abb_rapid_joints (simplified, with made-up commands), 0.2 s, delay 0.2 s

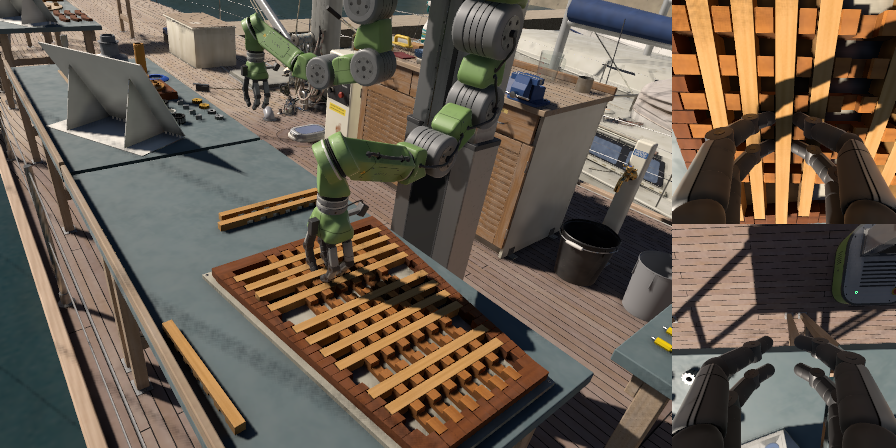R joints 72 -11 72 51 122 145 -40, 215 -608 85, 0 0 -100, 0 100 0, 23, tips 18 -19 146, 18 19 146, -18 19 146, -18 -19 146. L joints 8 -6 55 60 127 139 29, 507 256 32, 0 -1 -100, 0 100 -1, 17, tips 18 16 146, 18 -17 146, -18 -16 146, -18 16 146. Torso joints 739. Base. Camera 992 885 633, -53 -67 -52, -81 58 7
T_ROB_R: MoveAbsJ [72.0,-10.8,71.7,50.5,122.4,144.9,-39.7], v10, fine, tool0;
T_ROB_R: g_MoveTo 22.8;
T_ROB_R: Set_thumb [18.4,-19.3,146.4];
T_ROB_R: Set_index [18.4,19.5,146.5];
T_ROB_R: Set_middle [-18.4,19.5,146.5];
T_ROB_R: Set_ring [-18.4,-19.5,146.5];
T_ROB_L: MoveAbsJ [8.1,-6.4,54.6,60.1,127.0,139.2,28.8], v10, fine, tool0;
T_ROB_L: g_MoveTo 16.8;
T_ROB_L: Set_thumb [18.2,16.1,146.2];
T_ROB_L: Set_index [18.4,-16.7,146.0];
T_ROB_L: Set_middle [-18.4,-16.5,146.0];
T_ROB_L: Set_ring [-18.4,15.6,145.7];
Set_torso [738.8];
Set_base [0.0,0.0,0.0];

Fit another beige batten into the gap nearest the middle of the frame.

T_ROB_R: MoveAbsJ [72.1,-10.8,71.7,50.5,122.4,144.9,-39.7], v10, fine, tool0;
T_ROB_R: g_MoveTo 22.6;
T_ROB_R: Set_thumb [18.4,-19.5,147.2];
T_ROB_R: Set_index [18.4,19.0,146.9];
T_ROB_R: Set_middle [-18.4,19.0,146.9];
T_ROB_R: Set_ring [-18.4,-19.0,146.9];
T_ROB_L: MoveAbsJ [5.4,-10.0,61.6,60.1,121.4,146.4,26.1], v150, fine, tool0;
T_ROB_L: g_MoveTo 20.3;
T_ROB_L: Set_thumb [18.2,17.8,146.3];
T_ROB_L: Set_index [18.4,-18.0,146.2];
T_ROB_L: Set_middle [-18.4,-17.8,146.2];
T_ROB_L: Set_ring [-18.4,18.7,145.6];
Set_base [0.1,0.1,0.0];
